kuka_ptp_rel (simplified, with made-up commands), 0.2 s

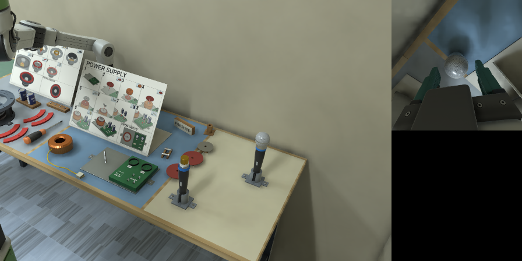R joints -11 74 108 51 -88 -67 18, 885 -190 897, 0 0 -100, -88 -48 0, 72. Torso joints 568. Base. Camera -704 -569 1808, 82 -3 -57, 0 -100 5

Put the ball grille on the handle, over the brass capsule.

PTP_REL {A1 1.28, A2 -1.27, A3 1.39, A4 -3.00, A5 -1.19, A6 1.89, A7 1.53}
